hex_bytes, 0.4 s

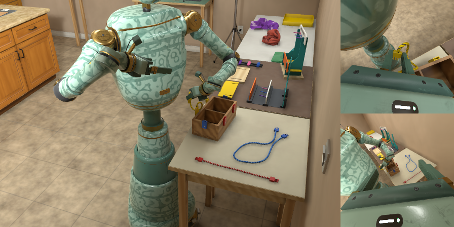R -59 500 1120, 72 37 58, 63 0 -78, 110. L 83 881 1555, -52 65 56, 83 21 52, 24. Base. Camera 1068, -2 53 85, 100 3 0

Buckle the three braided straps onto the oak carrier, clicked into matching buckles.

800800800800800800000935C2F7F09C6921531FFF800800800
